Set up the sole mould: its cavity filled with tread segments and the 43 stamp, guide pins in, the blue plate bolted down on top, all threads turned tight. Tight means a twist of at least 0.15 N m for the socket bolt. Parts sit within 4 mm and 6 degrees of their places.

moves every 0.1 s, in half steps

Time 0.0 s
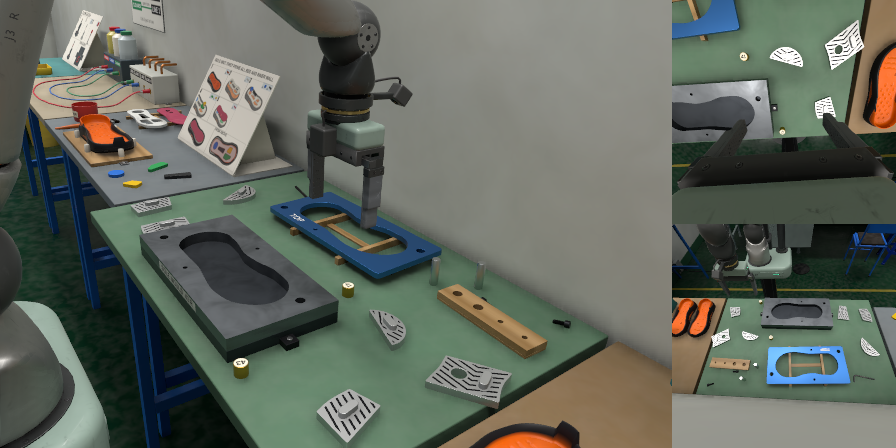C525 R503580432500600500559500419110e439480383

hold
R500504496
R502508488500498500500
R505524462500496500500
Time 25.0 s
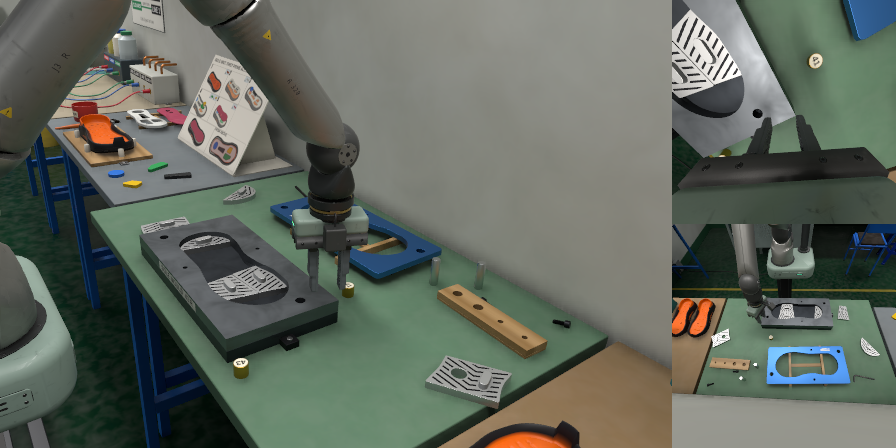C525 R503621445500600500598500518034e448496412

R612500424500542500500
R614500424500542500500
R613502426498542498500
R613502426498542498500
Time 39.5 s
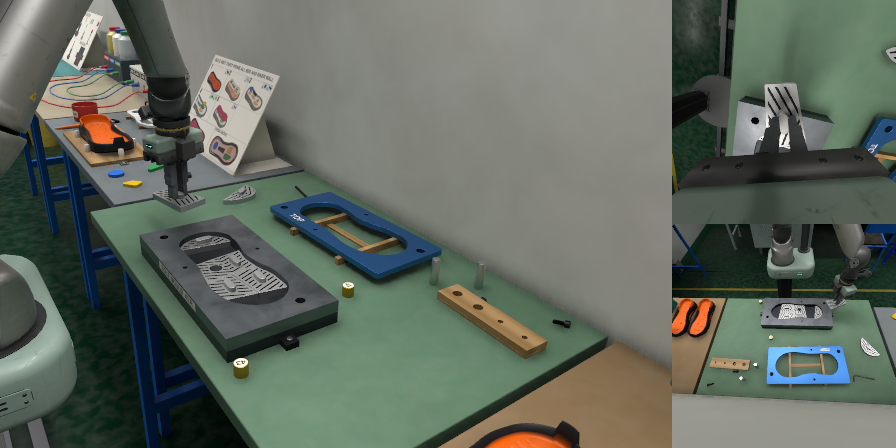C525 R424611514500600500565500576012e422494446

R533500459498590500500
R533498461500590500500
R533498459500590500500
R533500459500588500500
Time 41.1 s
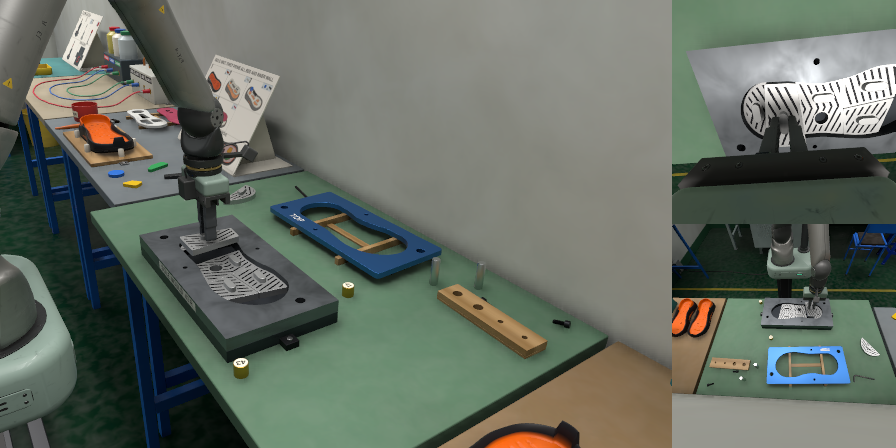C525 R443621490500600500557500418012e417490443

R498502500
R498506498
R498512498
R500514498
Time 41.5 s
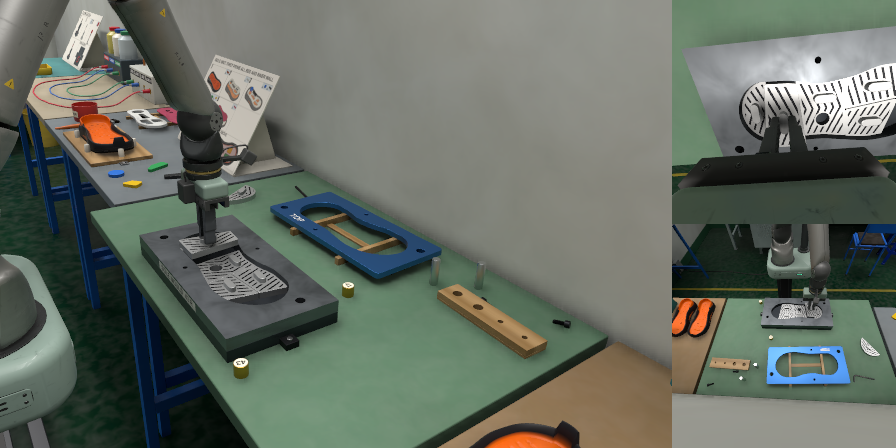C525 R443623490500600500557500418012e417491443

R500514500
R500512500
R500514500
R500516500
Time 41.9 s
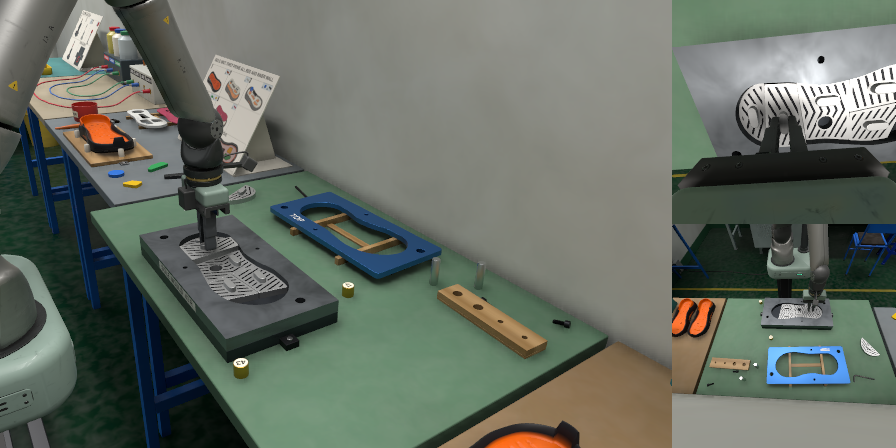C525 R443627490500600500557500418012e418493445

R500514500
R500512500
hold
R500502500
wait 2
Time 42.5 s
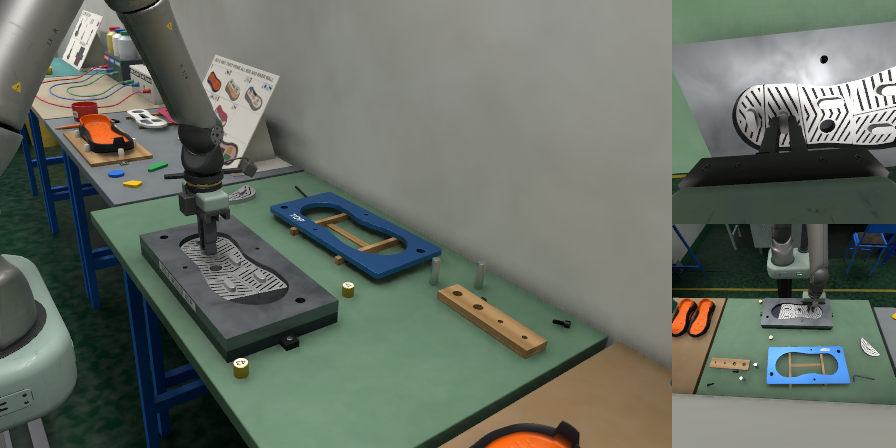C525 R443629490500600500557500418012e419494447

R500502500500500500510
R500502500500500500508
hold
hold
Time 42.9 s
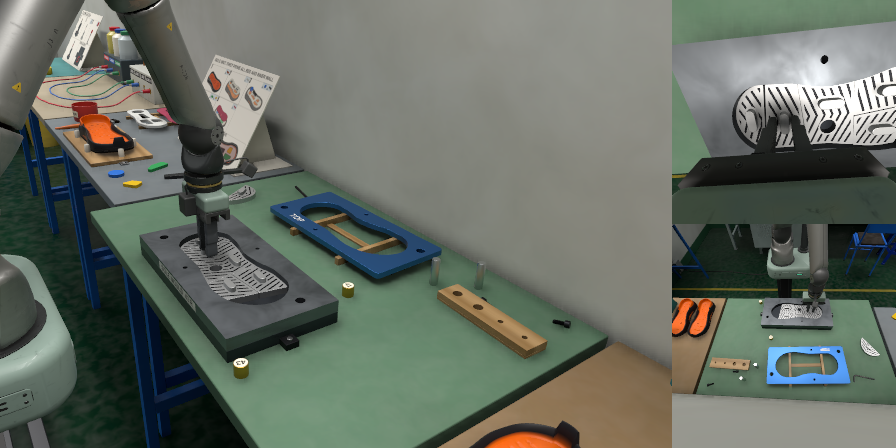C525 R443629490500600500557500418020e419494447

R500490500
R500474500
R500464500
R500460500
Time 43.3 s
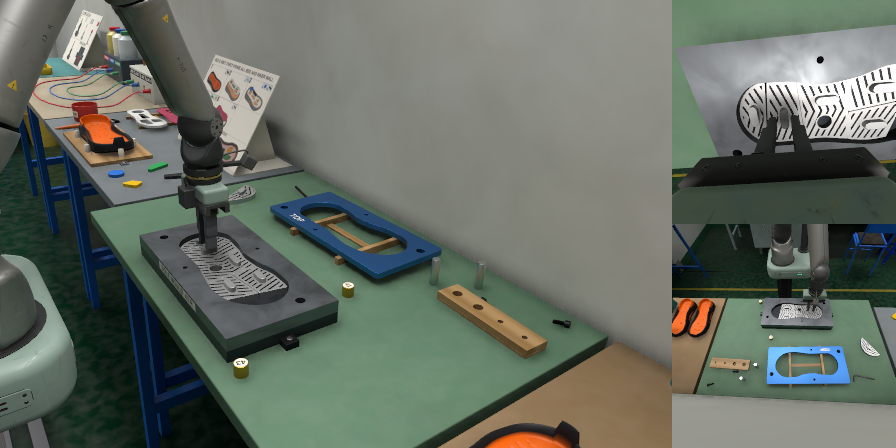C525 R443624490500600500557500418020e418492444

R500470500
R500486500
hold
hold
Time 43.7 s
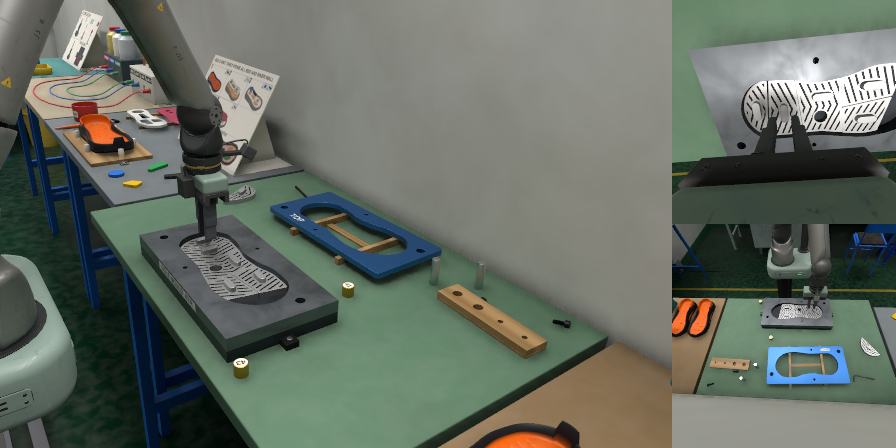C525 R443620490500600500557500418020e416490442

hold
B501504500
B501516500
B500532500
B501544500
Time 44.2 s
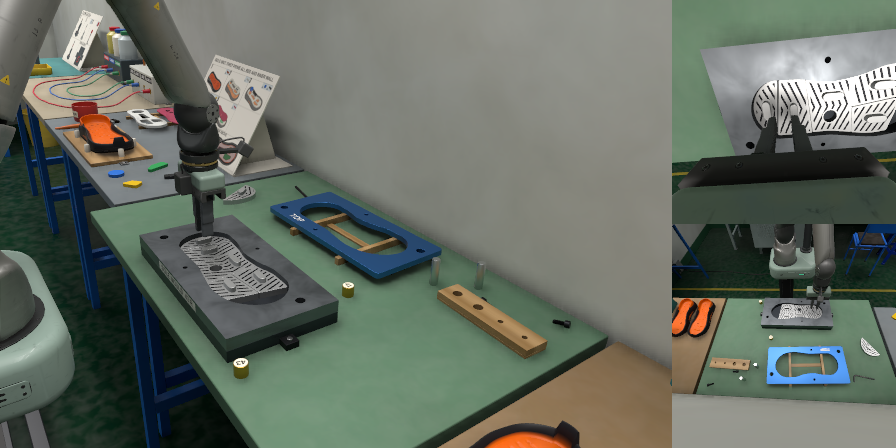C525 R439620495500600500557500418020e412490447

B501548500
B501542500
B501529500
B500512500
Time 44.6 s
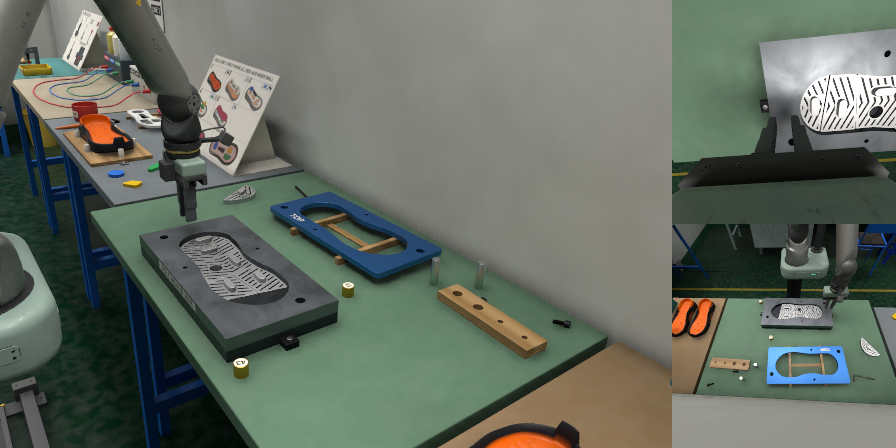C525 R429620510500600500557500418020e402490462

hold
hold
R500500500
hold
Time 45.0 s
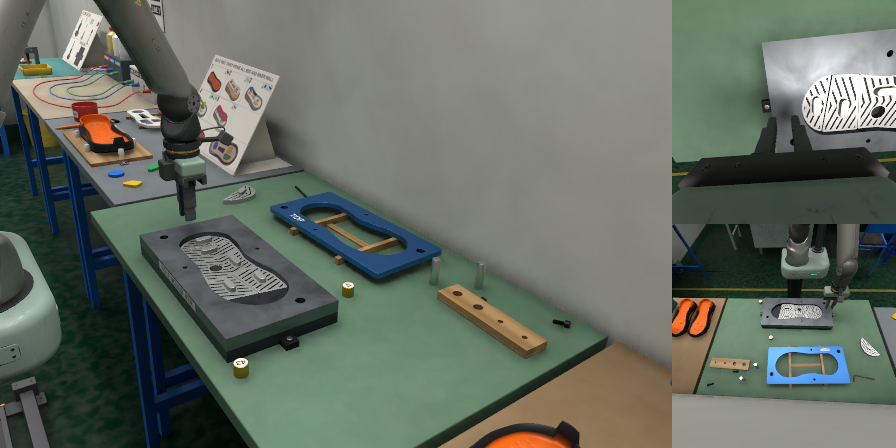C525 R429620510500600500557500418020e402490462

hold
R502500508500498500500
R506500522500492500500
R511500554500482500500
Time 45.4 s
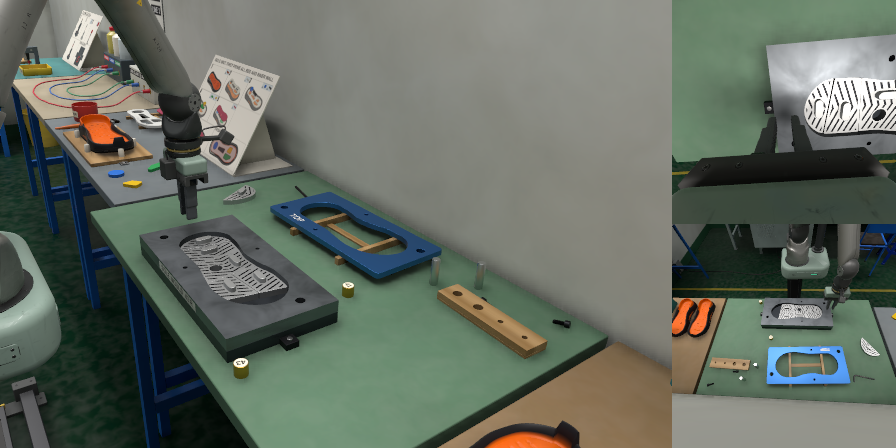C525 R429620513500600500559500419020e402490463

R518500586500474500514
R526502615500466500500
R529502629500460500500
R529500635500458500500
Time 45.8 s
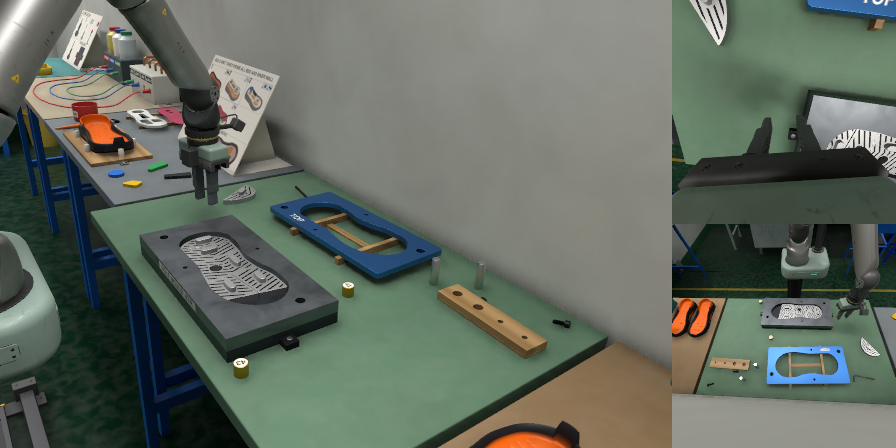C525 R434620536500600499577500437034e408501475

R529500635502458500500
R529504635502458500500
R527508633500458500500
R526522621500462498500
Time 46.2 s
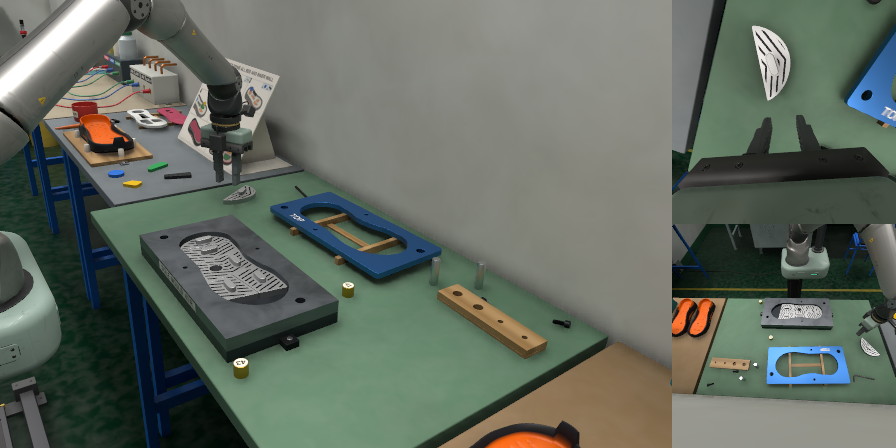C525 R441621565499600499593500464034e414521490

R522536600502468500500
R515530566502480500500
R507518536502490498500
hold
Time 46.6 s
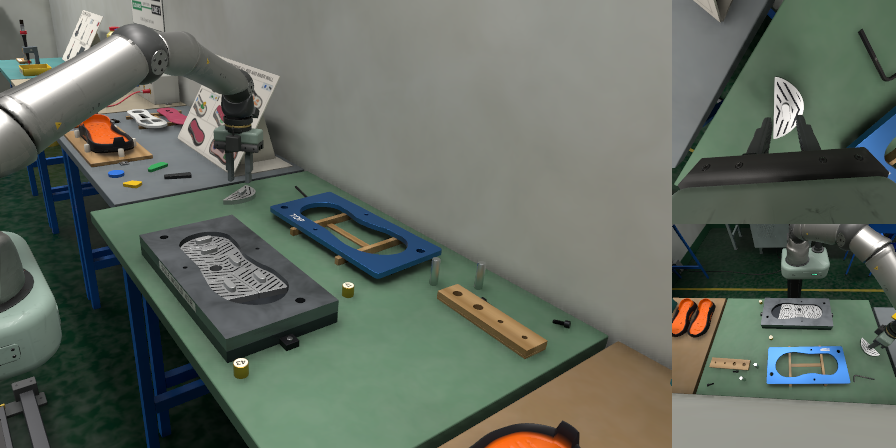C525 R444626581500600499598500480034e415541500

R502504504502498500500
hold
R500500500
R500502500
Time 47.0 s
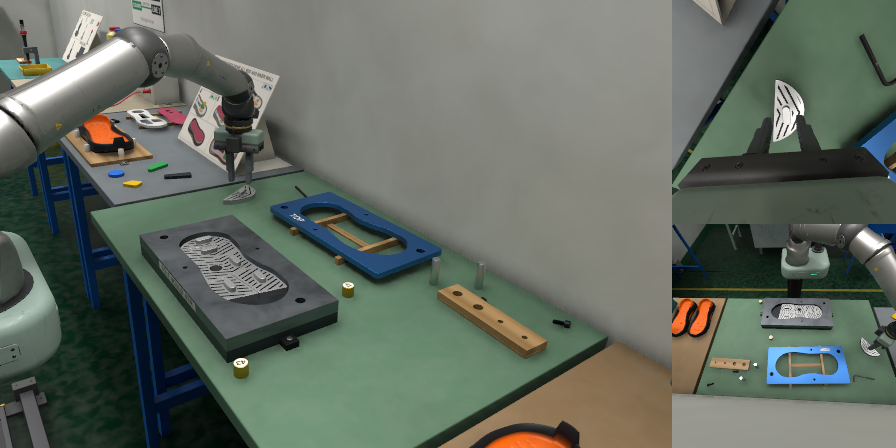C525 R444627581500600500598500481034e416541500

R504512498
R506524496
R504528496
R502526498
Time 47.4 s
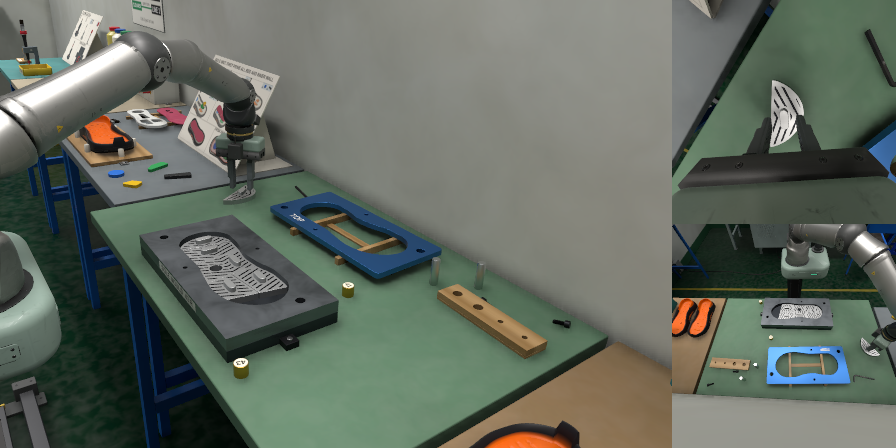C525 R445632581500600500598500481034e416543500

R502520500
R500512502
hold
R500502500
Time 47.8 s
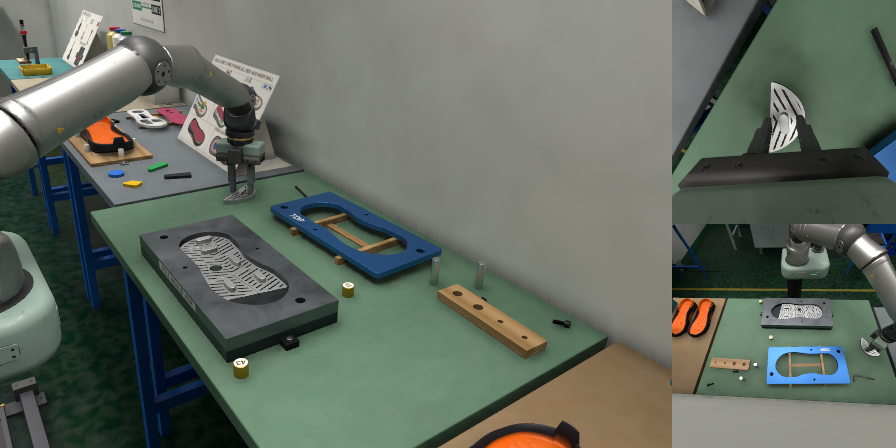C525 R445634581500600500598500481034e416545501

R500500498500500500466
hold
R500500500
hold
hold
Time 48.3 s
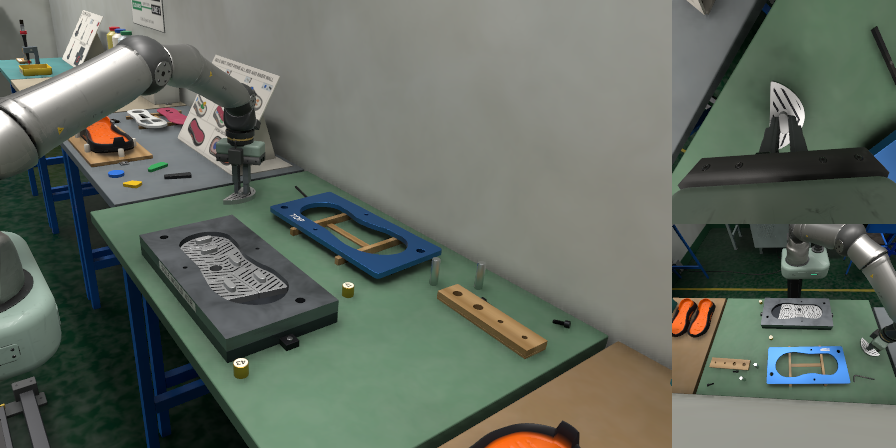C525 R445634581500600500598500481012e416545500

hold
R502490492500502500500
R504474478500504500500
R513446446500508500500
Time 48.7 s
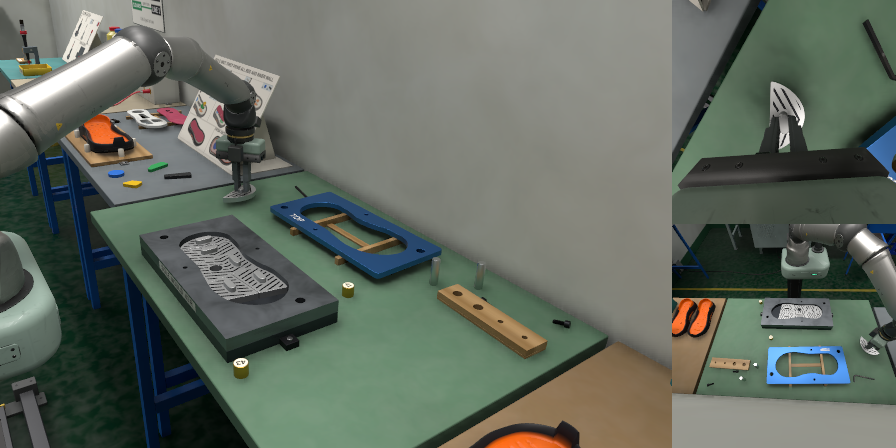C525 R446632578500600500598500479012e417541499

R520426412500514500500
R524432386500520500500
R527454370500522500500
R529478365498524500500
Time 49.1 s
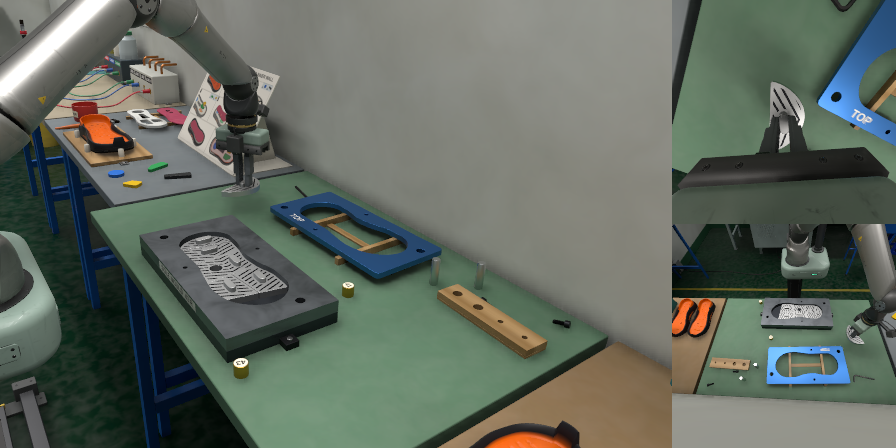C525 R451618552501600501593500464012e419515483

R529492363498524502500
R527500364498522502500
R529500365500522500500
R529498365500524500500
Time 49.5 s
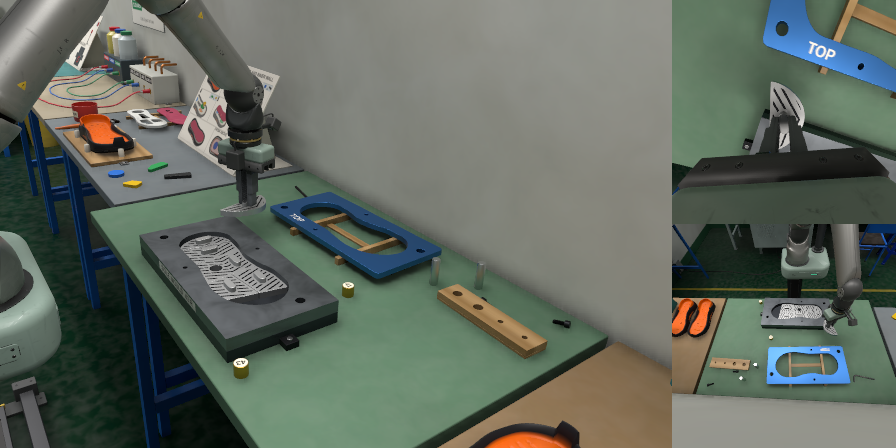C525 R458618522501600501586500449012e419501467

R529498365498524500500
R529498365498522500500
R529500367500522502500
R529500367500524502500
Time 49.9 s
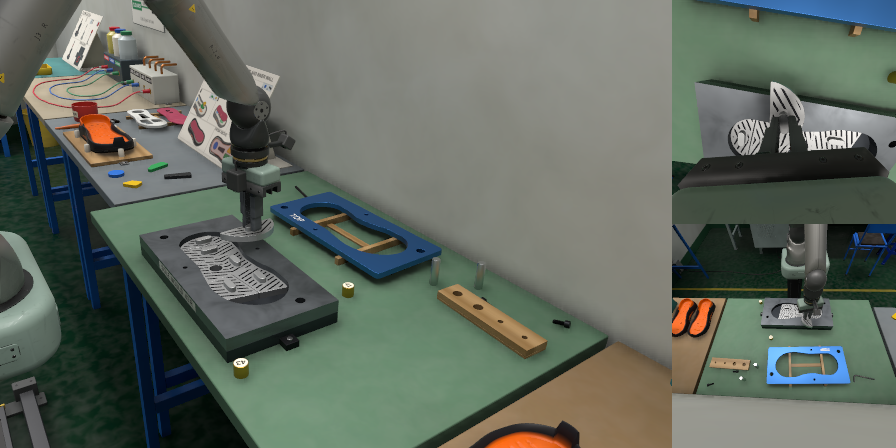C525 R464618492500600501575501434012e419493452

R531498367498524500500
R529498365498522500500
R529500367500522500500
R526506380500520500500
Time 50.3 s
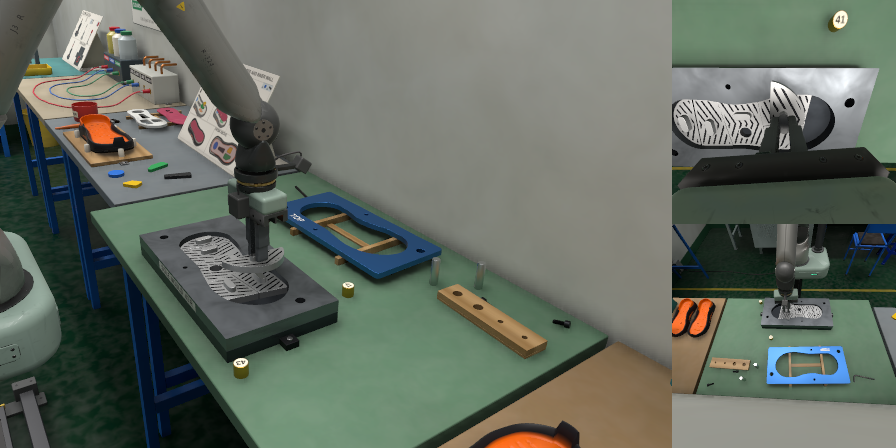C525 R470618463500600501563500422012e420488439

R520512400500518500500
R513514434498512500500
R507510464
R502506488
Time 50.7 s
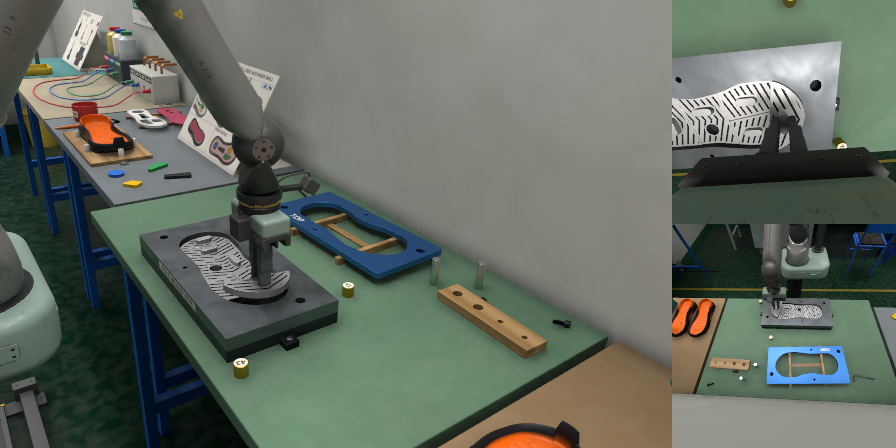C525 R473621450500600500557500418012e423489433

R500502498500500500500
hold
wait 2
R498502500
R494506500
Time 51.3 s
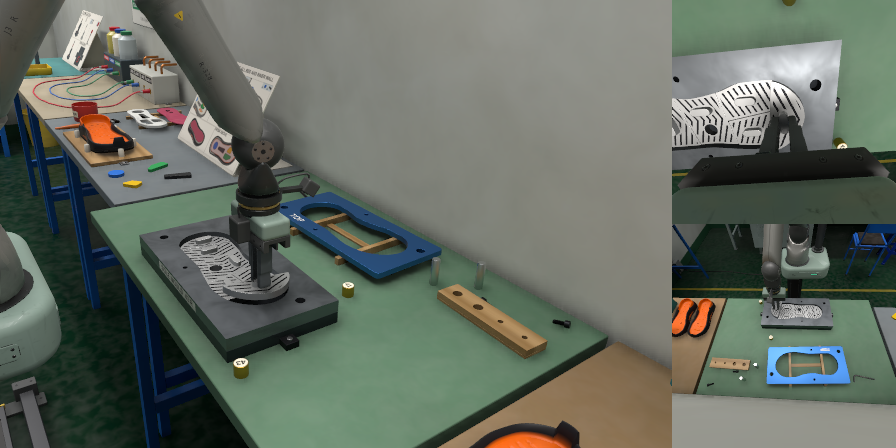C525 R473621450500600500557500418012e423489433

R496510500
R498514500
R502514498
R502512498
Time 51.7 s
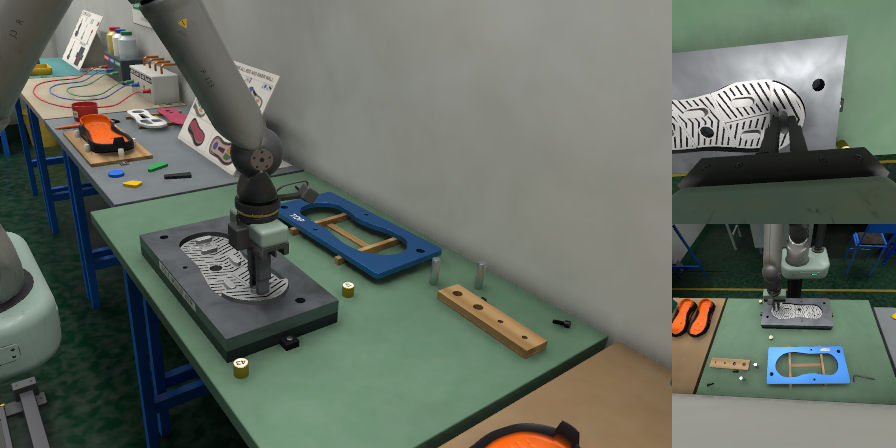C525 R472625450500600500557500418012e425490434

R502512498
R500516500
R500516500
R500512500
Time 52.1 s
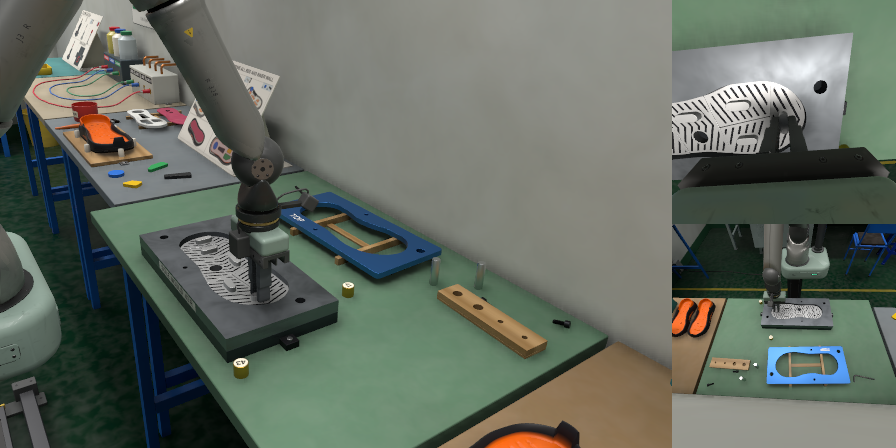C525 R472628450500600500557500418012e427492435

R500506500
hold
R500500500
hold
R500500500500500500510
R500500500500500500508
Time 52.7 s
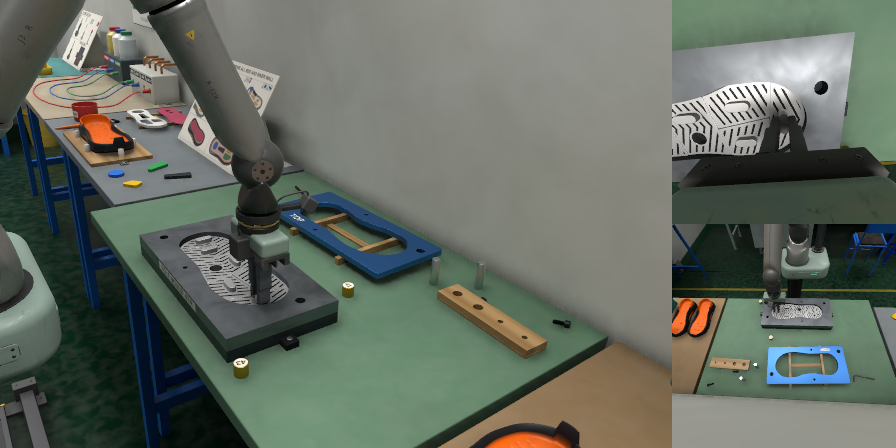C525 R472629450500600500557500418018e428492435

hold
hold
R500498500
R500488498
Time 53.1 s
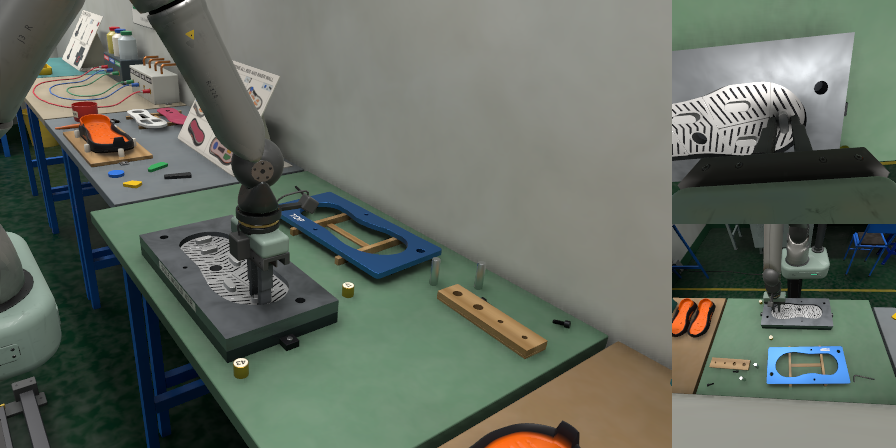C525 R472628450500600500557500418020e428492435

R500476492500504500500
R499464470500518500500
R497458442500536500520
R494472406500556500500
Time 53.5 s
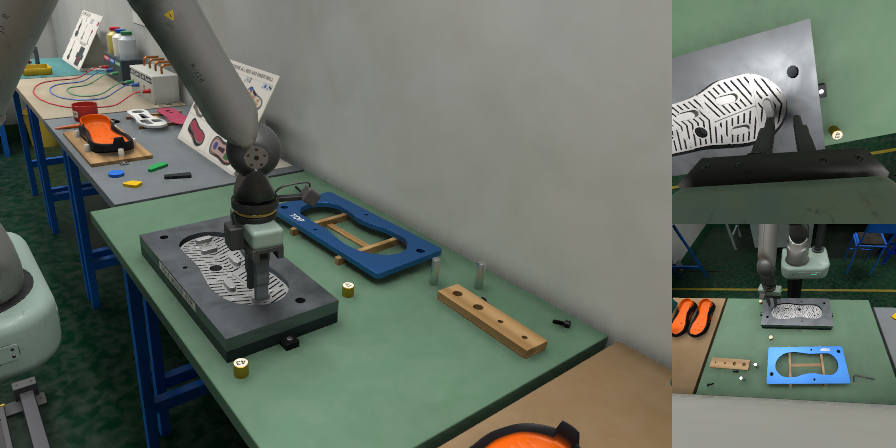C525 R472621443500600500545500411026e422488431

R492496382500570500500
R492520380500572500500
R494534394500564500500
R495530428500544500500
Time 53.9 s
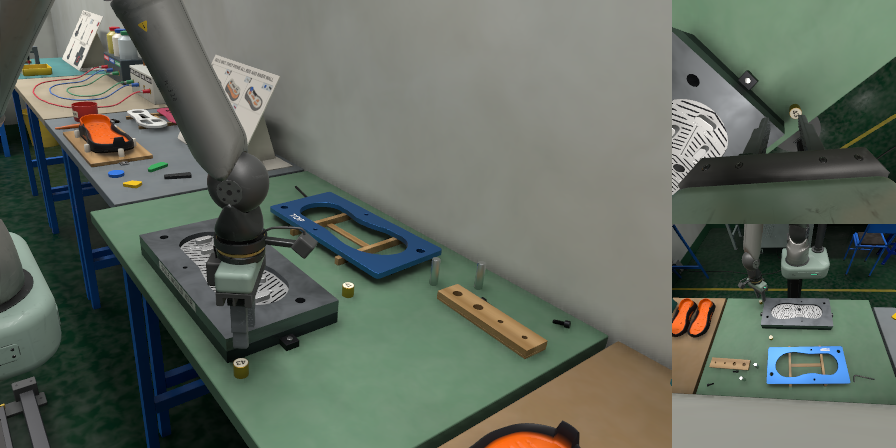C525 R471624418500600500495500400040e424488423

R497516462500522500500
R498506486498508500500
hold
hold
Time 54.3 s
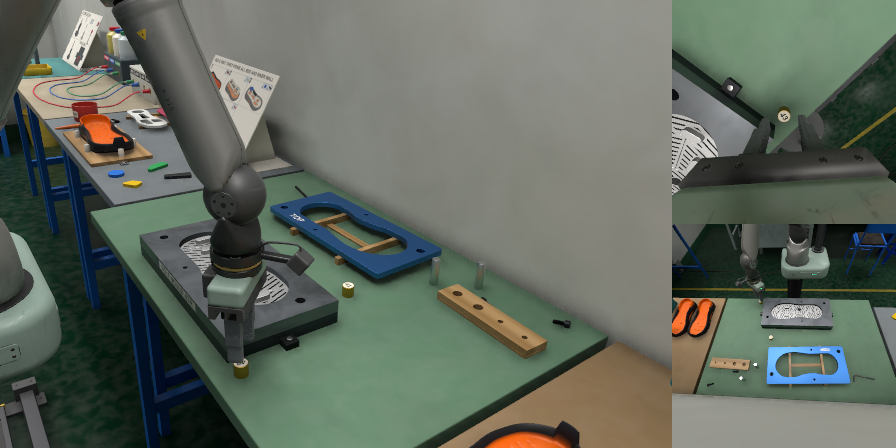C525 R470626413500600500484500401040e426489422

hold
R500512502
R498526502
R498530500502500502500
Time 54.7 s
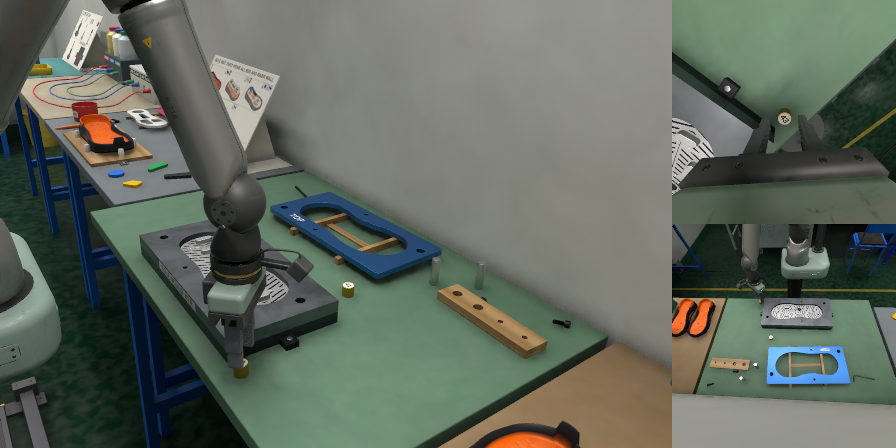C525 R470630413500600500485500401040e428491422

R498526500
R500518500500498500500
R500512500
R500506500
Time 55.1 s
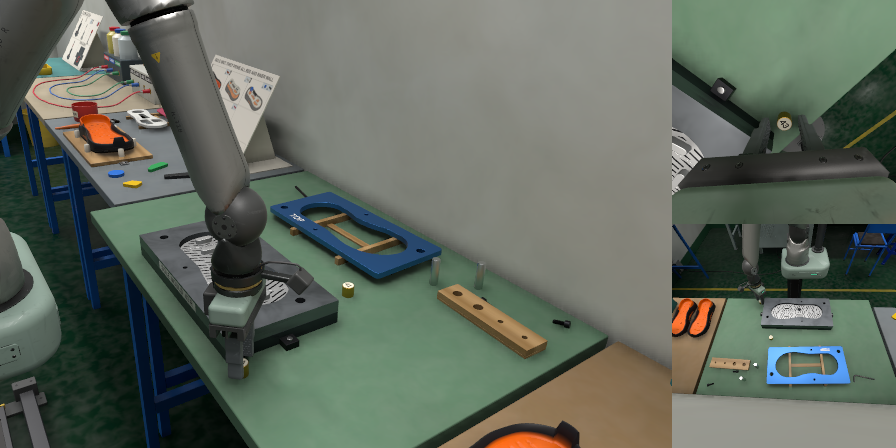C525 R470634413500600500485500401040e432493421

hold
hold
R500500500500500500460
hold
hold
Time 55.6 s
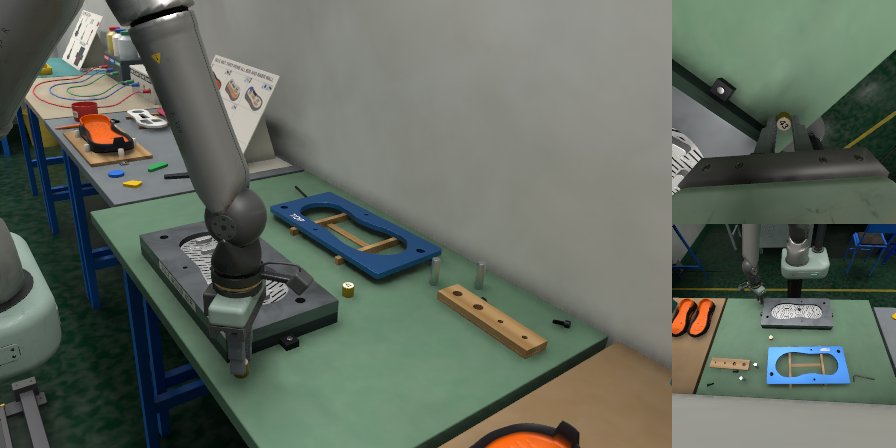C525 R470634413500600500485500401021e432493421

hold
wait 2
R500490500
R500474502
R498446510500492500500
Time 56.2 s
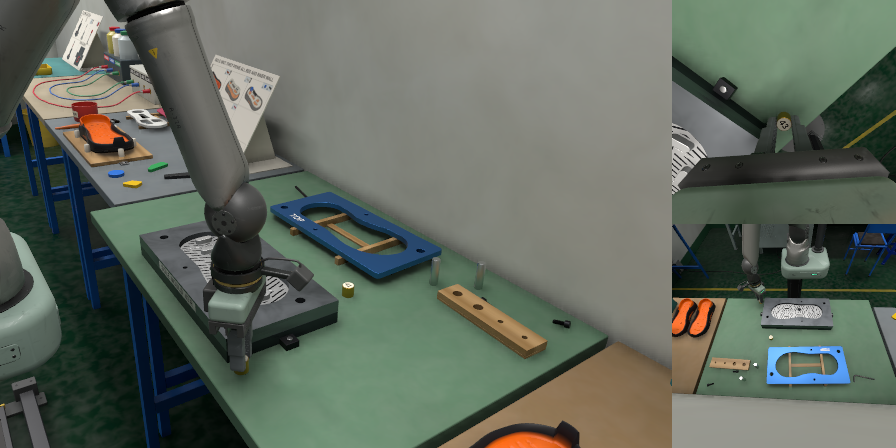C525 R470631413500600500485500401021e430492421

R492422524500480500500
R481424554500456500500
R472444581500434500500
R466470601500418500500
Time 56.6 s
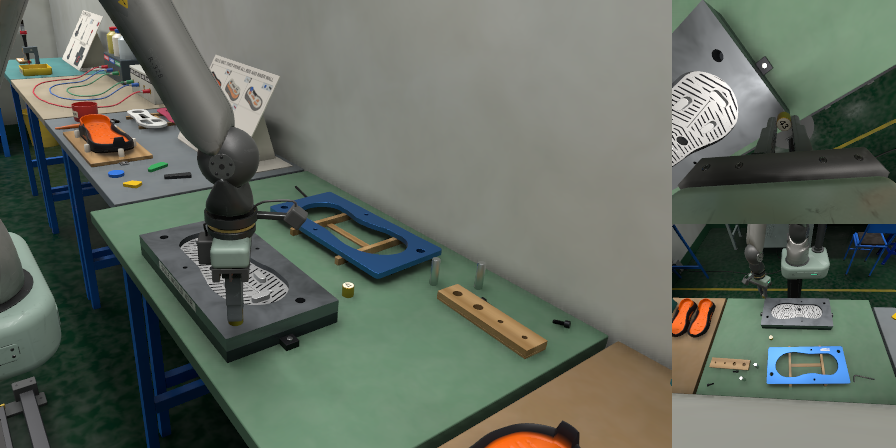C525 R466616425500600500517500401021e414483424

R462488609500410502500
R462498613500406502500
R460502615502406500500
R460502613502408500500
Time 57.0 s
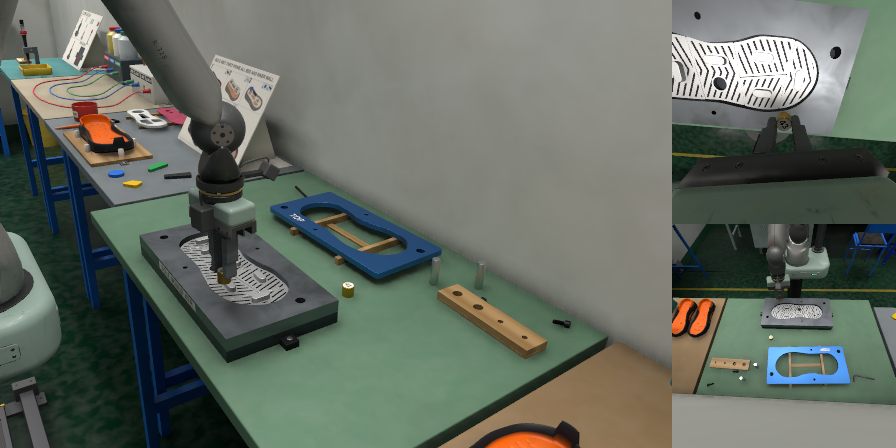C525 R459615446499600500571500430021e410482429

R462504611500408500500
R466520601500416500500
R470534585502430500500
R481528558502454500500
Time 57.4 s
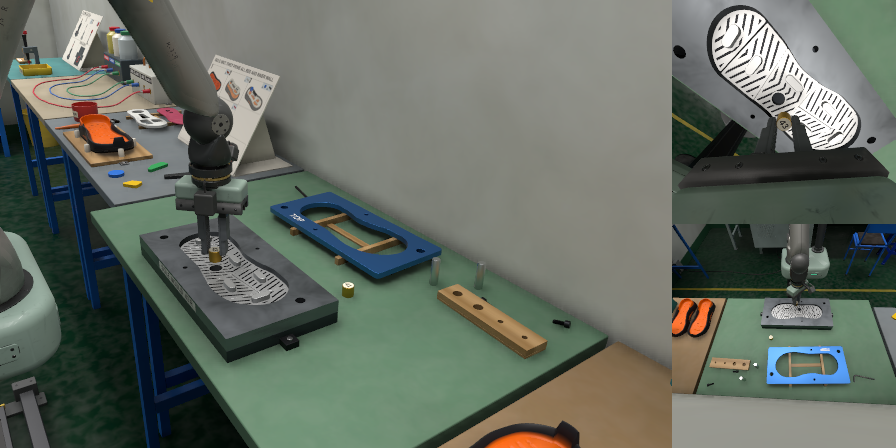C525 R450619471500600500600500494021e414485437

R489514528502476500500
R496506510
hold
hold
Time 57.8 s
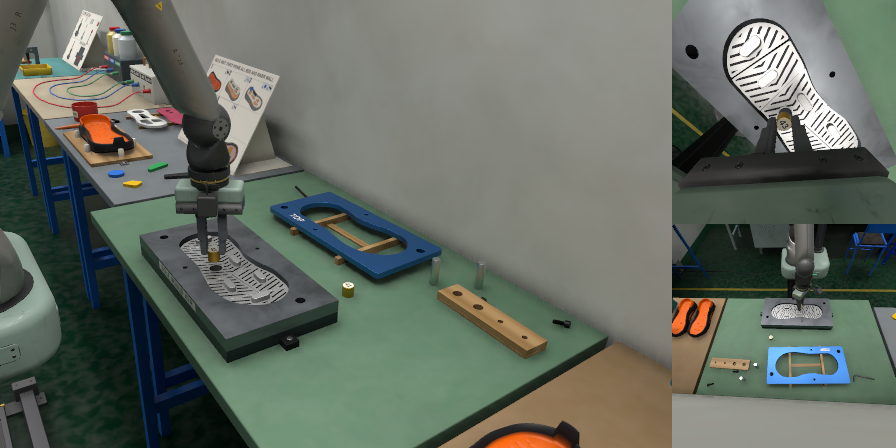C525 R449621475500600500600500505021e416486439

hold
R502506498498498500500
R504514498
R504516500500498500500
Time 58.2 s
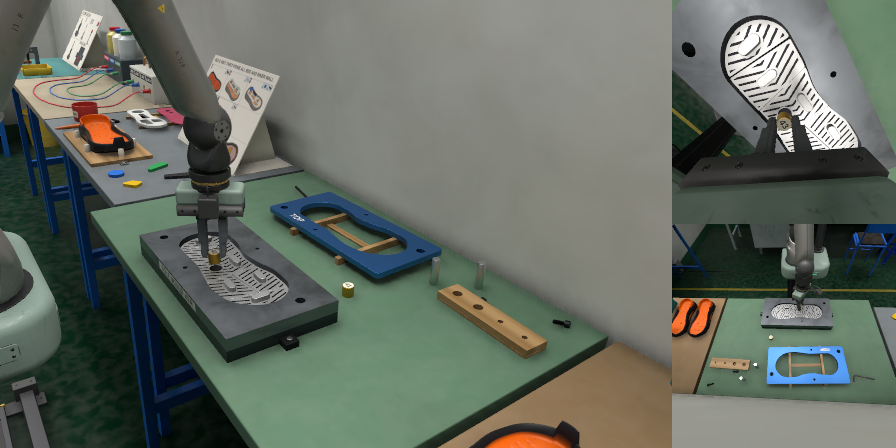C525 R449623475500600499600500506021e417487440

R502514500
R500514500
R500514500
R500512500
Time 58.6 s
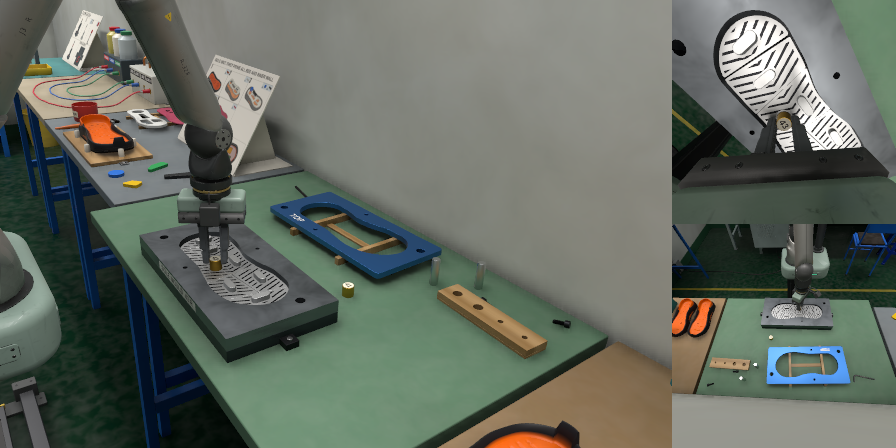C525 R449626475500600500600500506021e419489442

R500512500
R500510500
R500508500
hold
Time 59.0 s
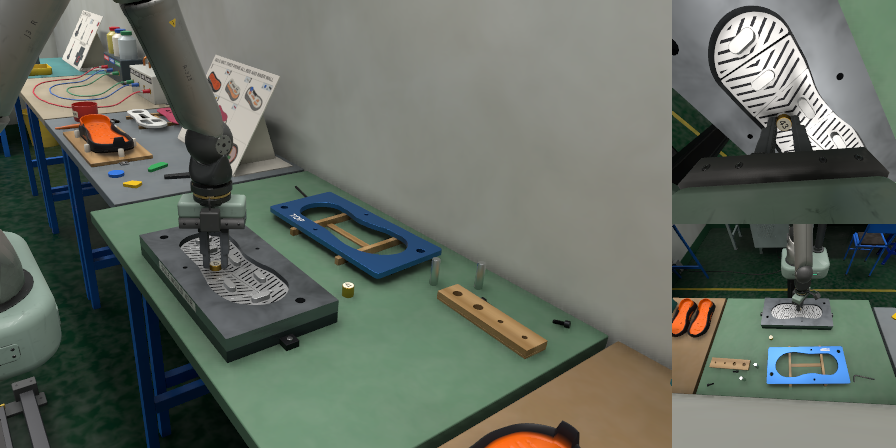C525 R449628475500600500600500507021e421490443

hold
R500500498500500500510
R500500498500500500508
R500500500
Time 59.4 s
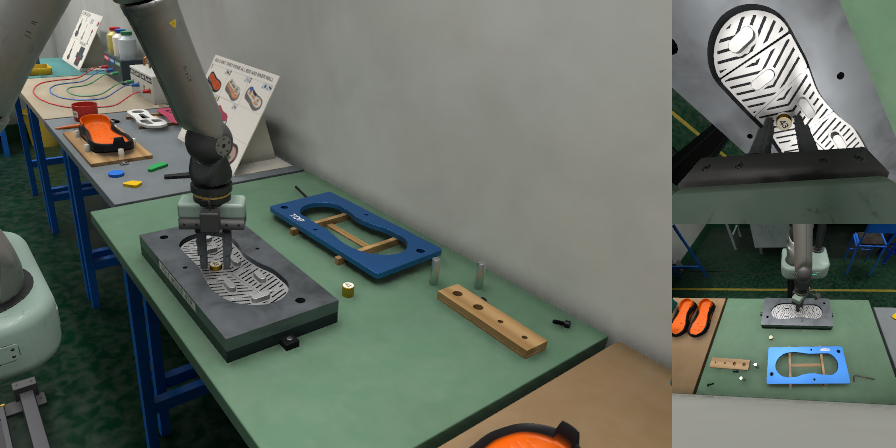C525 R449628475500600500600500507030e421490443

hold
hold
R500488500
R500474500
R504458500500502500500
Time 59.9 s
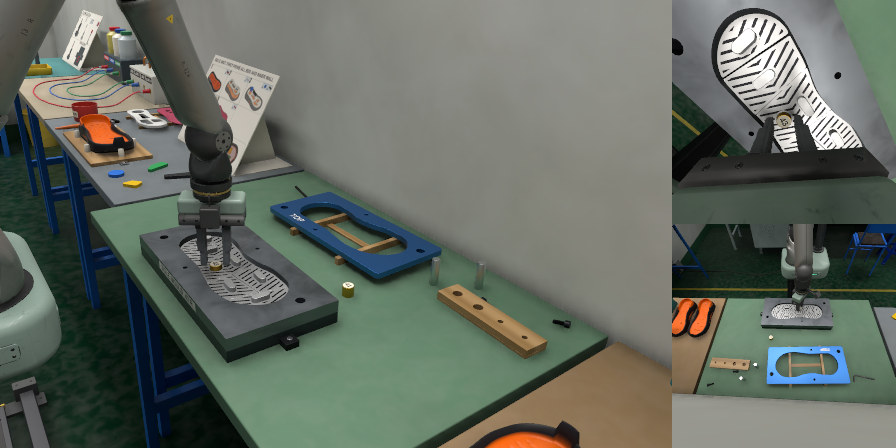C525 R449625475500600500600500506029e419488441

R514452502502504500508
R544466503502512500500
R576486505504522500500
R608498510506530500500
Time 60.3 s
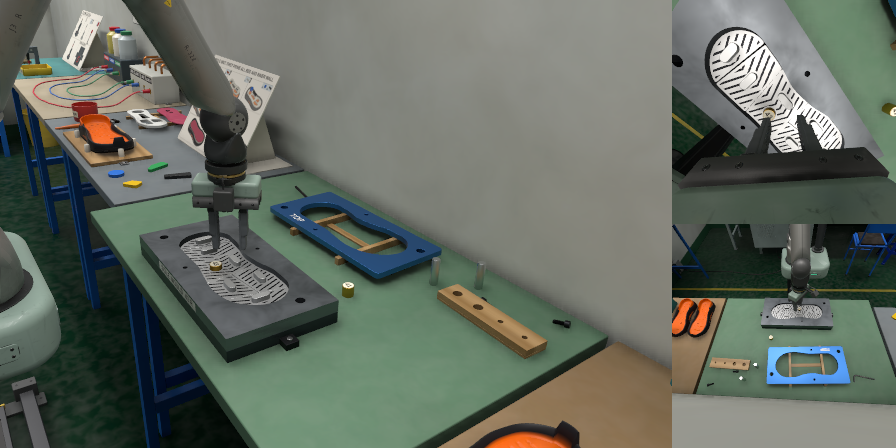C525 R459618476500600502600500497037e419487438

R628500511508536500500
R638502511508540498500
R640502511508540496500
R640500511508538496500
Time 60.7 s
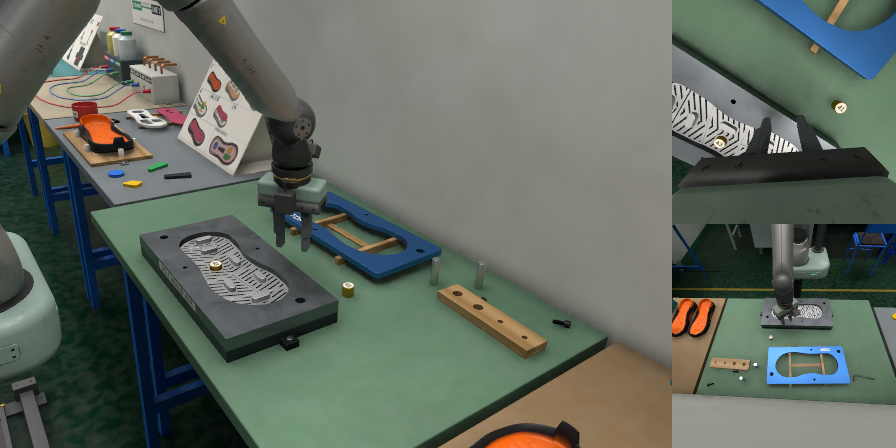C525 R484618478501600507596501472037e433496438

R642500511508540496500
R642500511508540494500
R642500511506540492500
R642500509506540492500
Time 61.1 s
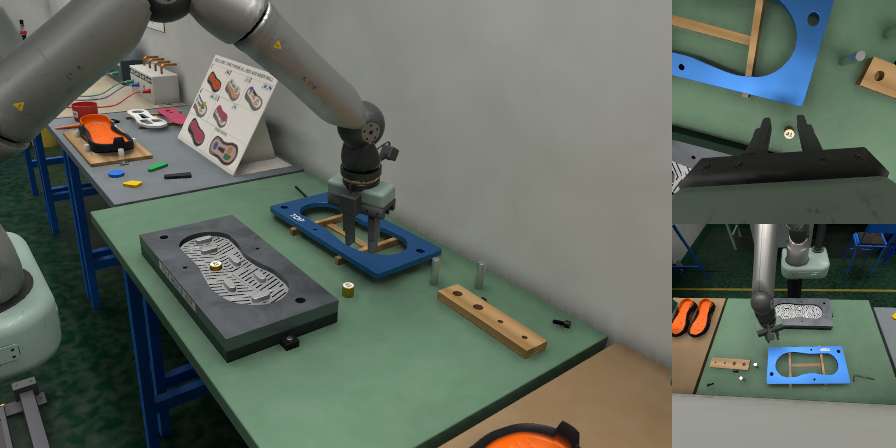C525 R519618480508599511581500442037e446510441

R640502511506538492500
R628508511506536494500
R608514510504530494500
R570514507502520494500
